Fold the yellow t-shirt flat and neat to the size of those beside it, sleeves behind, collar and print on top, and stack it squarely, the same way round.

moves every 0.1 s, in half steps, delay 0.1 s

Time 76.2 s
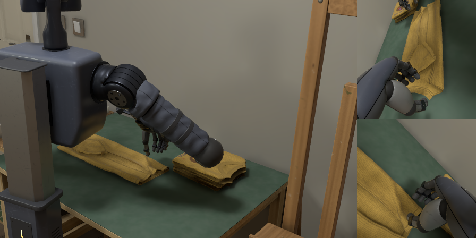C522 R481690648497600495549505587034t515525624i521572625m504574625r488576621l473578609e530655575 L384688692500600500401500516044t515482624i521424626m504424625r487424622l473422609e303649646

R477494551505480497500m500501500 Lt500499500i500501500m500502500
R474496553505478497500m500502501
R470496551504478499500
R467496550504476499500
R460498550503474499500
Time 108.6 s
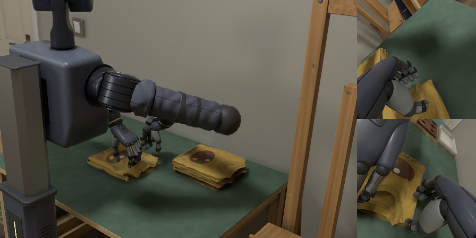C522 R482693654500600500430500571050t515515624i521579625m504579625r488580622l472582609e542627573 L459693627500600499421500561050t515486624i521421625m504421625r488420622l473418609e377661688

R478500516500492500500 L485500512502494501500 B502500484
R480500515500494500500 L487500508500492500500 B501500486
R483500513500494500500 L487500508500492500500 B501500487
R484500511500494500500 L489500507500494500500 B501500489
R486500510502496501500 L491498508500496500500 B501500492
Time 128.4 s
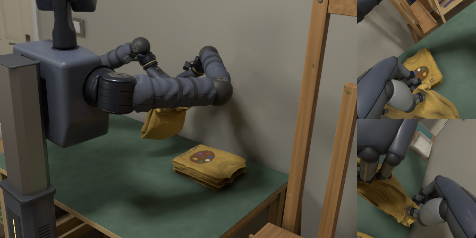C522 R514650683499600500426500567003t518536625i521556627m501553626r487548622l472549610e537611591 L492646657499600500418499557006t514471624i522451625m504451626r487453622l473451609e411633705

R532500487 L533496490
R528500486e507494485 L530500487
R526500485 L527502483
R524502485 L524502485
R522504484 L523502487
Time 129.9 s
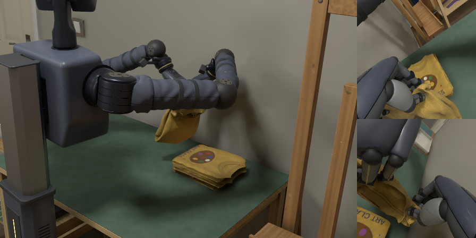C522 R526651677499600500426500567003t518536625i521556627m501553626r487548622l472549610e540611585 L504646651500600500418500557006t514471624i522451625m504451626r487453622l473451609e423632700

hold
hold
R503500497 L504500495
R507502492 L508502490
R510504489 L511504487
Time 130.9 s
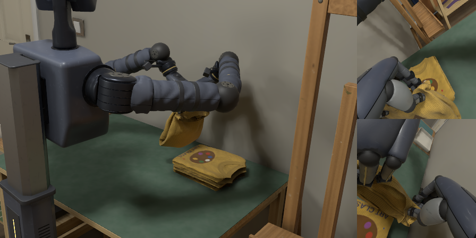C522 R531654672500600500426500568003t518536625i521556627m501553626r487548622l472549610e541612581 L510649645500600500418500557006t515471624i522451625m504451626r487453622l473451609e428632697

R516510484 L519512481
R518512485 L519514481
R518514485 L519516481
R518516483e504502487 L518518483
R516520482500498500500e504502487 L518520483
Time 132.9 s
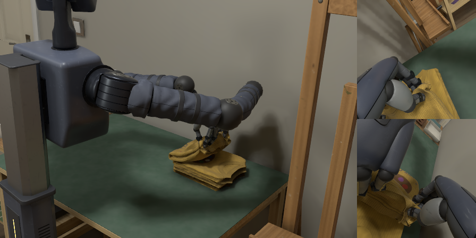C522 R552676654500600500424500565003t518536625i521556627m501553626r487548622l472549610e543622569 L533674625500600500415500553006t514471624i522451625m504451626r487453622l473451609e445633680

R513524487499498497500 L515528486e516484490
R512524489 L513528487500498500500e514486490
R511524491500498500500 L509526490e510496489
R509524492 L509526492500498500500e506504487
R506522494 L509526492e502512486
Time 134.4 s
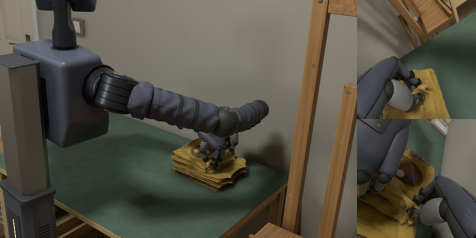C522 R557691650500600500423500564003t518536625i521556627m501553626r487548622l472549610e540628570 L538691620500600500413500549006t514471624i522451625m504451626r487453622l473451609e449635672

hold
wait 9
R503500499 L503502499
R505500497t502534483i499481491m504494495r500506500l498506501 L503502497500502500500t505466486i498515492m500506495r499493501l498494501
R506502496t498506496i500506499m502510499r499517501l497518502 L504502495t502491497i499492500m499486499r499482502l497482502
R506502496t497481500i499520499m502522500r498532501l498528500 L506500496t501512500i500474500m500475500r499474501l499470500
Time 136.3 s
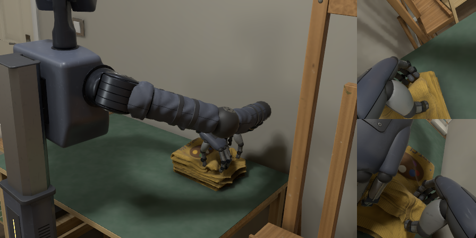C522 R559692648500600500423500564056t515511624i521582625m504581625r488579621l472581610e541628570 L540692619500600500414500551057t515490624i521418625m504419625r487420622l472419610e450635669

R503500497i500498500 L505500497
R505502497 L503500497498502499500t500498500
R506502496 L504502495
R506500496 L505502497
R506500496 L505500497t500499500
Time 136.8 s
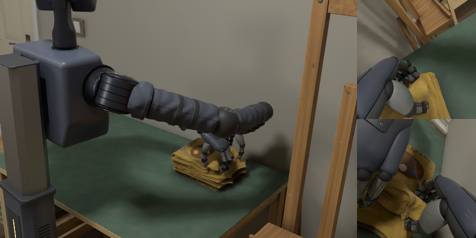C522 R560692647500600500423500564053t515513624i521580625m505581626r488581622l472583609e541628570 L541692618500600499414500552053t515488624i521420625m504420625r487419622l473417609e451635668

R506500496 L503500497501502498500t500498500
R504502495 L503500497
R503502497 L503502499
hold
Rm499499500
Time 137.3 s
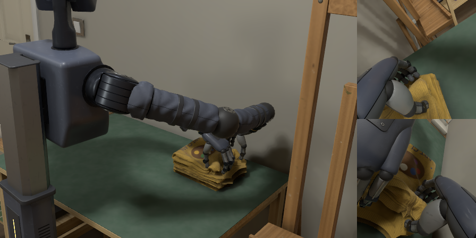C522 R562692646500600500423500564052t515513624i521581625m504581626r488581622l472583609e541628569 L542692618501600500415501552052t515487624i521420625m504420625r487419622l473417609e452635667

Lt499498501
hold
Ri500499501
Rm500499499
hold
hold
Ri501500500m500501500 Lt500500499
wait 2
Ri500499499
Lt501499500
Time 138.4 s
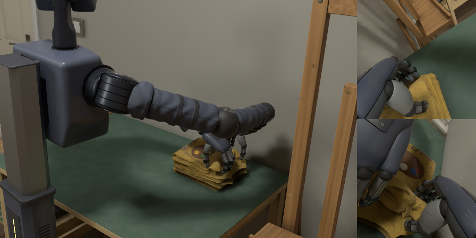C522 R562692646500600500423500564052t515513624i521580625m504581625r488581622l472583609e541628569 L542692618501600500415501552052t515487624i521420625m504420625r487419622l473417609e452635667

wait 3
R500494500 L500494500
R500490500i499500500 L500490500
R500486500 L500484500
R498482499499500502500 L498482499501500503500
R497478501 L498480499t500501500
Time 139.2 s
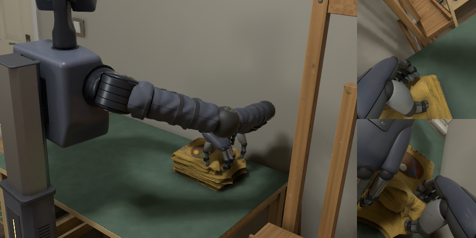C522 R562689646500600500423500564052t515513624i521580625m504581625r488581622l472583609e541627569 L542689618500600500415500552052t515486624i521420625m504420625r487419622l473417609e452634667

R499478502 L498478499t500501500
R499478502e506484496 L499476502
R497478501 L499478504
R497480501 L495480503
R497482501 L494482504
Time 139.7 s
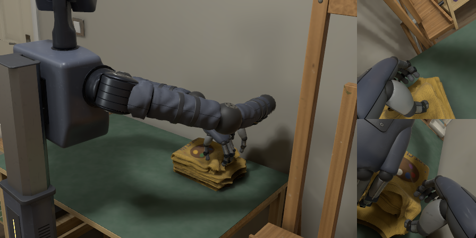C522 R561683646500600500423500564052t515513624i520580625m504581625r488581622l472583609e542624568 L542683618499600500415499552052t515487624i521420625m504420625r487419622l473417609e452631669

R497486501 L496486505
R497488503 L496490505
L497494503
hold
R498500499
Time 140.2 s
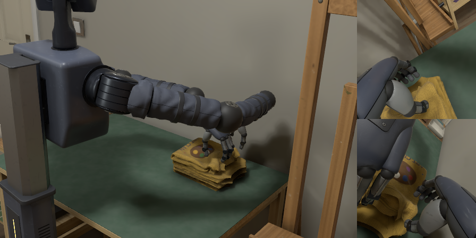C522 R561681647500600500423500564052t515513624i520580625m504581625r488581622l472583609e543623568 L541681619499600500415499552052t515487624i521420625m504420625r487419622l473417609e452630671

hold
Rt500496500i501505500m500504500r500505500l500504500 Lt500504500i500496500m500496500r500496500l500496500
R501500503503502503500t500489500i501512500m500511500r500512500l500510499 L499500497501502503500t500511500i500489500m500489500r500489500l500490499
R501500504504506506500 L497500495503502505500m500489500r500489500
R500502506504506506500 L498500493504502506500i500493500
R501502504504506506500l500502499 L498502493506502506500l500498499e510486489
R500502506504506506500l500501500 L497502495504502506500
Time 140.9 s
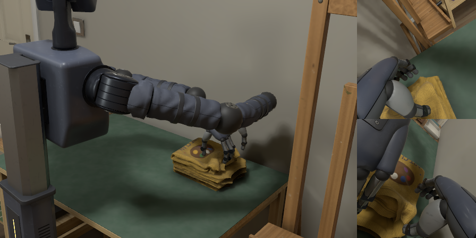C522 R561681648495600503426494567074t515503624i521592625m504591625r488592622l472593608e542624567 L540681618495600503416494554074t515497624i521408625m504408625r487408622l473408608e454629669

R500504506504506506500 L499502497505502504500
R498504506504506506500 L499502497505502504500l500501501
R499504504504506506500 L499502497504502506500
R499504504505506504500 L499504497504502506500l500500501
R500504506505504504500 L499504497504502506500l500499500
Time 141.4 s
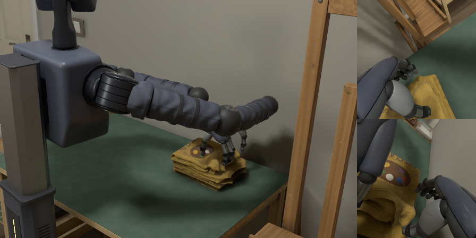C522 R560682649491599507430488570075t515502624i521592625m504591625r488592622l472594608e542626567 L540682618491599507417488555075t515498624i521408625m504408625r487408622l473408608e456627666

R500506506503504505500 L498506499
R497508508503506505500 L499508502503500503500
R498510506503506503500 L499512502503502503500
R499510504501504503500 L497512501503502503500
R498508506501504503500 L496512501
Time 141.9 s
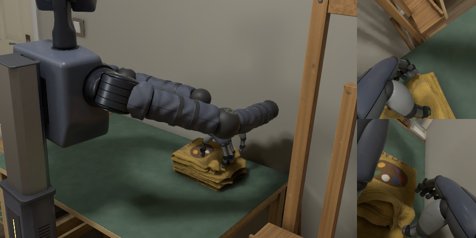C522 R560684651487599511434483573075t515502624i521592625m504591625r488592622l472594608e541628567 L540684618487599511418484556075t515498624i521408625m504408625r487408622l472407608e457627663

R496508507501506503500 L495510503501502503500
R496508507501504503500 L494508504501502503500
R494506504501502503500 L494506504501500503500
R492506506 L494504506
R492504506 L491502508
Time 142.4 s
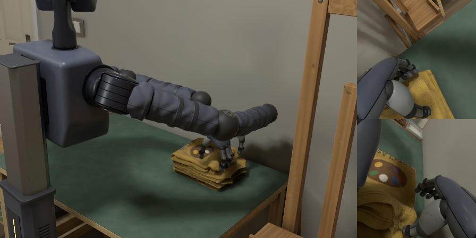C522 R559687653485598512437481575075t515502624i521592625m504591625r488592622l472594608e540630568 L538687619485598512419481556075t515498624i521408625m504408625r487408622l472407608e456628664

R491504508 L489502509
R491504508 L488502511
R491504508 L488504511
R492504506 L489504509
R492504506 L489504509
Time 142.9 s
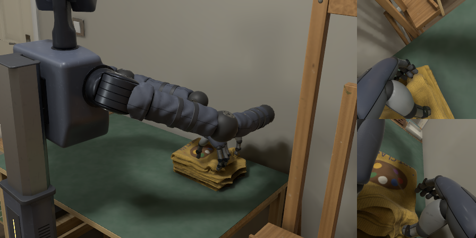C522 R556688655485598512437481575075t515502624i521592625m504591625r488592622l472594608e540631568 L535688621485598512419481556075t515498624i521408625m504408625r487408622l472407608e454629668

R492504506 L489504509
R491504508 L489504509
R491506508 L489506509
R491506508 L489506509
R492506506 L489506509
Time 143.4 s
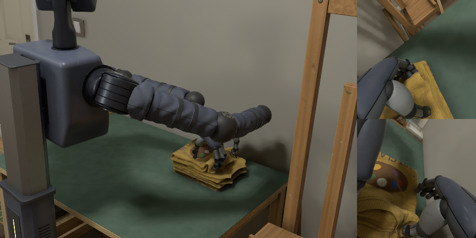C522 R554689657485598512437481575075t515502624i521592625m504591625r488592622l472594608e539632569 L532689624485598512419481556075t515498624i521408625m504408625r487408622l472407608e451630671

R492506506 L489508509e493498515
R491506508 L489508509
hold
hold
R498500499
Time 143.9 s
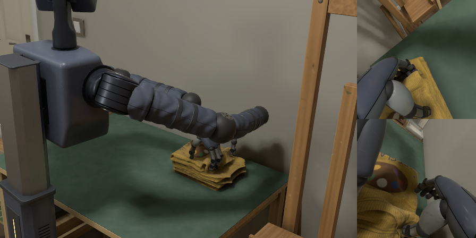C522 R553691658485598512437481575075t515502624i521592625m504591625r488592622l472594608e539633570 L530690625485598512419481556075t515498624i521408625m504408625r487408622l472407608e450630674

Re503492499
R500500500
hold
hold
hold
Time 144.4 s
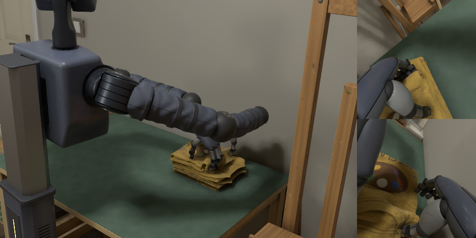C522 R553691658485598512437481575075t515502624i521592625m504591625r488592622l472594608e539632570 L530690625485598512419481556075t515498624i521408625m504408625r487408622l472407608e450630674

hold
hold
hold
hold
hold
hold
hold
hold
hold
hold
Rt501500500
hold
hold
hold
hold
hold
hold
hold
hold
Rt499500500
hold
hold
hold
hold
Rt501501500
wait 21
R500502500 L500504500
R500504500
R498504499 L498504499
Rt500500501 L497506501
R500502500 L499506502
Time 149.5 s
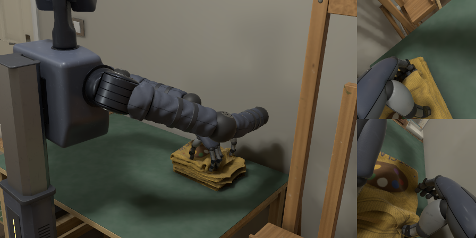C522 R553691658485598512437481575075t515502624i521592625m504591625r488592622l472594608e539632570 L530691625485598512419481556075t515498624i521408625m504408625r487408622l472407608e450631674

R500504500 L500506500
L500506500
R500502500t500501500i499496500m500499500r500493500l501494502
Rt500508500i499493500m500497500
Rt501514500i499491500m500495500
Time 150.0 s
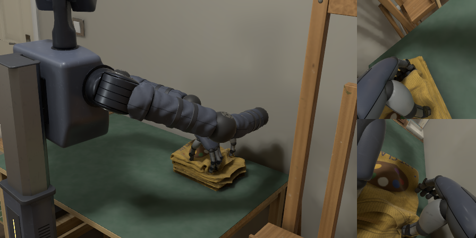C522 R553692658485598512437481575073t515502625i521590625m504591625r488589622l472591609e539632570 L530692625485598512419481556075t515498624i521408625m504408625r487408622l472407608e450631673

Ri500493500m500495500r500497500l500497500 Li499501501
Rt500506499m500495500r500495500l500495500 Lr500501500
Ri500496500m500495500r500493500l500493500 L500500500
R503502499i500496500m500495500r500492500l500493500 L503502499
R505502497m500496500r500494500l500494500 L505502497
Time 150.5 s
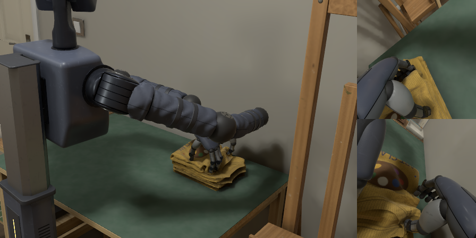C522 R553692658485598512437481575054t515513624i521581625m504583625r488580622l473581610e539632570 L530692625485598512419481556075t515498624i520409626m504408625r487408622l472407608e450631673

R506500496i500497500m500497500r500495500l500496500 L506502496i501500499r500500499
R506500496m500497500l500497500 L504502493
R506502496r500497500l500498500 L504502495
R505504497i500498500m500498500l500498500 L506502496r500499500
R506504496r500498500l500498500 L506502496
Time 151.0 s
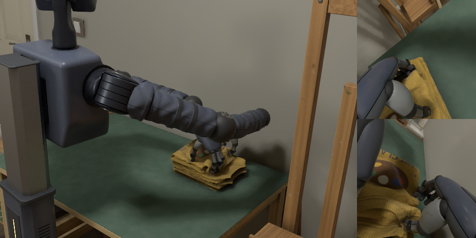C522 R554692657485598512437481575050t515514624i521578625m504578625r488573622l473575610e539632570 L532693624485598512419481556075t515498624i521409625m504408625r487408621l472407608e451631671

R506504496i500498500m500499500 L506504496
R506504496m500499500r500499500 L506504496r500500501
R504504495r500499500l500499500 L506504496
R506502496i500498500m500499500r500499500 L506504496
R508502494l500499500 L506504496
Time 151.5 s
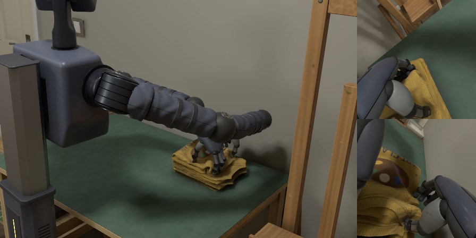C522 R556693655485598512437481575048t515514624i521577625m504577625r488571622l473573610e539633570 L533694623485598512419481556075t515498624i521409625m504408625r487408622l472407608e452632669

R506502496t500501500r500499500 L506504496
R506502496m500499500l500499500 L506504496
hold
Rr500499500
Ri500498500l500499500 L500502500m500500501
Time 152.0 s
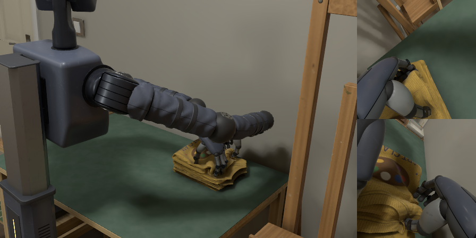C522 R557693655485598512437481575046t515515624i521576625m504576625r488570622l473572610e539633571 L534695622485598512419481556075t515498624i521409625m504408625r487408622l472407608e453632667

Lr500499499
hold
Rm500499500
Rt500501500 Lm500499500
Lt500500501r500500501
Rr500499500l500499500
Ri500498500 Lm500499499
Lt500502500i500502500r500501500
Lt500497500i500505501m500501500r500507500l500506502
Rm500499500 Lt500491500i499507501m500503500
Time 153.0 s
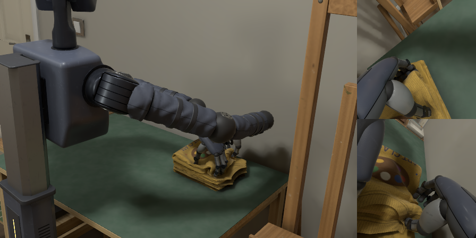C522 R557693655485598512437481575044t516516624i521574625m504575625r488569622l473571610e539633571 L534695622485598512419481556075t515499625i521411625m504408625r487410622l472408608e453632667

Lt501485500i499508500m500504500
Li500506500m500504500r500503500l500503500
Rt500501500i500498500l500499500 Lt500494500i500505500m500504500r500505500l500505500
Rr500499500 Lt500498499i500504500m500506500r500508500l500507499
Li500504500r500508500l500506500
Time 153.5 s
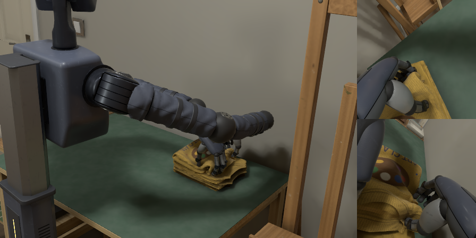C522 R557693655485598512437481575042t516516624i521574626m504574625r488568622l472570610e539633571 L534695622485598512419481556054t515486625i521420626m504415625r488418622l473418609e453632667

Lm500505500r500507500l500505500
Li500503500m500504500r500505500l500504500
Lr500504500l500504500
Li500502500m500502500r500503500l500503500
Li500502500m500502500r500503500l500503500
Lm500502500
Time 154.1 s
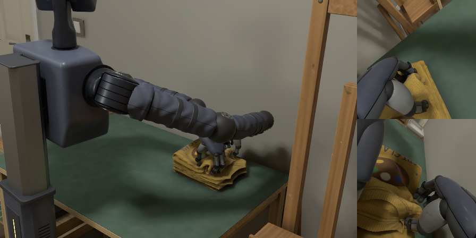C522 R557693655485598512437481575042t516517624i521574626m504574625r488568621l472570610e539633571 L534695622485598512419481556048t515486624i521425626m504421625r488427622l472426609e453632667

Lt500499500r500502500
Li500501500m500502500r500502500l500501500
Lt500498500l500501500
hold
Li500501500r500502499l500502500
Lm500501500
hold
Lt500498500i500501500r500501500
hold
Lr500501500
Li500501500m500501500r500502500l500501500
hold
Lt500498500
Ll500501500
Li500501500m500501500
Lr500501500
hold
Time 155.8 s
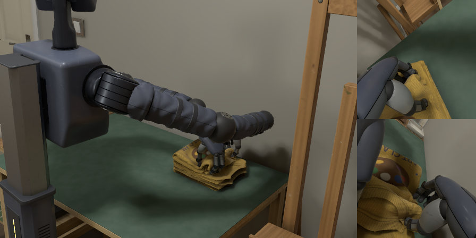C522 R557693655485598512437481575042t516517624i521574626m504574625r488568621l472570610e539633571 L534695622485598512419481556039t515482624i521430626m504427625r487432622l472431609e453632667

Lt500498500l500501500
Lr500501500
Li500501500m500501500
Lr500502500
hold
Lt500498500l500501500
hold
Li500501500m500501500
Lr500501500
hold
Lt500498500r500502500l501501500
hold
Li501501500m500501500
Lt500498500l500501500
Li500501500
Li500501500m500501500
Lt500498500r500502500l500501500
Li500501500
Lt500498500i500501500m500501500l500501500
Lt500498500
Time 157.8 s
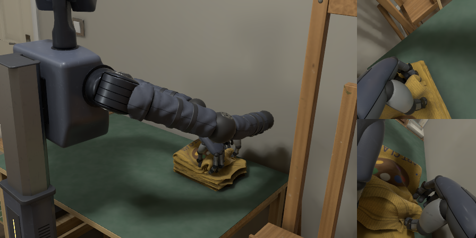C522 R557693655485598512437481575042t516517624i521574626m504574625r488568621l472570610e539633571 L534695622485598512419481556033t515479625i521433626m504430625r487436622l473435609e453632667

Li500501500r500502499l500501500
Lt500498500i500501500m500501500
R497502501499498497500t499497501i500503501m500504501r500505501l500505500 L499500504497500497500t500503500i500496501m500496501r500496501l499495501
R493502502497492495500t499485501i500517502m500517502r500518502l499517499 L498498506494500492500t500517501i500480502m500481502r500477503l499481500
R491500503498490493500t499474499i500525500m500529501r500528502l499526496 L497498508492500491500t500529499i500465499m500469501r500468502l497469496
R492500504498490493500t500475498i500524498m500526500r500531499l499525494 L495498509492500491500t501529497m500474500r500467499l500469492
R492500504497490495500i500516496m500516498r500521498l501516495 L494498506493500489500t501523495i500482497m500481498r500478497
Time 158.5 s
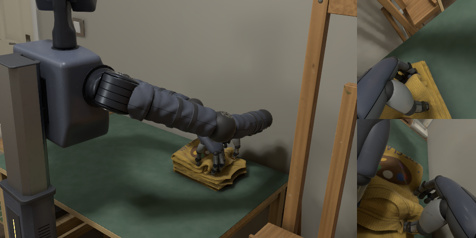C522 R556694655488599510432484572082t515498625i521594627m504596627r488590624l471591608e539632572 L534694623490599508419488557079t515500625i521406627m504406627r487410625l470410608e450634671

R492500504496490494500r500511498 L494498506493500489500t501515495i500493498r500484496l502491496
R492502504496492494500r500504499l501504498 L494496506492500491500i500497499r500494498
R491502503497492495500 L494496506490500491500r500499500
R491502501497490495500i501505498 L494494506490500491500t500501500
R491500501496490494500i501506498 L494494506492500491500t500497502
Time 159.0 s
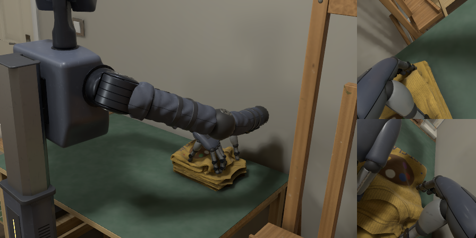C522 R554694656493600506425491565096t515487623i520601626m504606625r488607622l472604602e538631574 L533693625501600499418501557096t516519620i521398625m504394625r487393622l472396602e444638678

R492500504496492494500i501507497 L492494506492500491500t499495502
R492502504497496495500 L489496507492500491500t499493502
R492502504499498497500i501506498 L489496509492500491500t500494502
R492500504 L489496509494500494500t500495501
R494500504 L489496509t500496501
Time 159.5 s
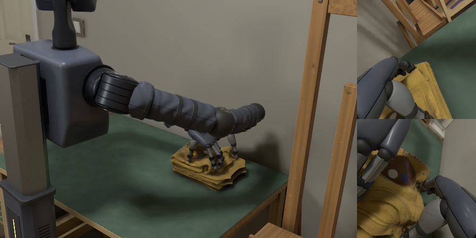C522 R552694656496600504422495562096t515487623i521606624m504606625r488607622l472604602e538630576 L531692626508599493418511557096t515512623i521398625m504393625r487393622l472396602e438641683

R494500504 L489498507498500499500t500497501
R494500504 L491502508
R494500504i500499500 L491502508
R494500504 L491500510
R494498504i500499500 L491500510t500501499
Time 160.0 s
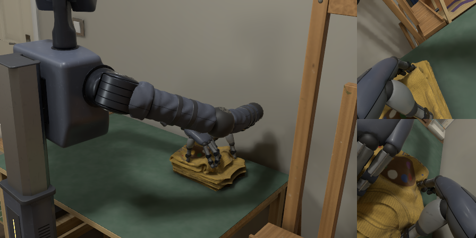C522 R551695657496600504422495562096t515487623i521608623m504606625r488607622l472604602e538631576 L528692628509599492418512556096t516507624i521397625m504393625r487393622l472396602e435641685

L492500506
L492500504
Ri500500501 Lt499501499
hold
Ri500499500
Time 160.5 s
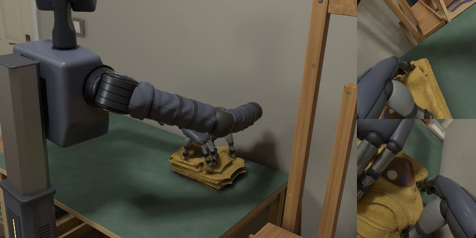C522 R550694658496600504422495562096t515487623i521608623m504606625r488607622l472604602e538631576 L527692629509599492418512556096t515507623i521397625m504393625r487393622l472396602e434641686

Ri500499500
hold
Ri500503499 Lt501500500
hold
Ri500505498
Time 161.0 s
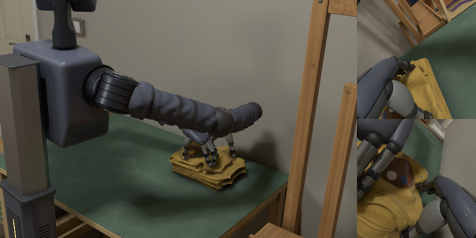C522 R550694658496600504422495562096t515487623i521603625m504606625r488607622l472604602e538631576 L527692630509599492418512556096t515507623i521397625m504393625r487393622l472396602e434641686

hold
hold
hold
Ri500505498
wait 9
Ri501504498
hold
hold
hold
hold
hold
Lt499500500
hold
hold
hold
hold
hold
Lt501500500
hold
hold
hold
hold
hold
hold
hold
Ri500505497
hold
Ri500506497
Ri500506497
Ri500506497
hold
Lt499500500
Ri501505497
hold
R500498500 L500498500502500501500
R503490499501502503500 L501490498504500506500
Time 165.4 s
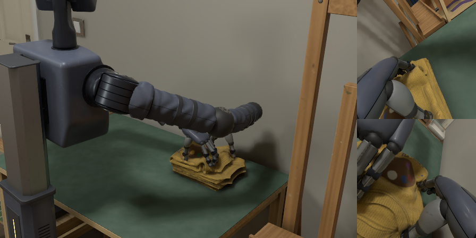C522 R550694658496600504422495562096t515487623i521608623m504606625r488607622l472604602e538631576 L527692630509599492418512556096t515507623i521396625m504393625r487393622l472396602e434641686

R503484499503502505500 L503484499508500509500t500501501
R503482499504502506500i500501499 L503484497510500509500t500504500
R504484499504504506500i500498500 L502486494509502511500t500505500
R503484499504504506500 L501486496509502511500e526470492
R503486499503502505500i500501500 L503486499510502509500
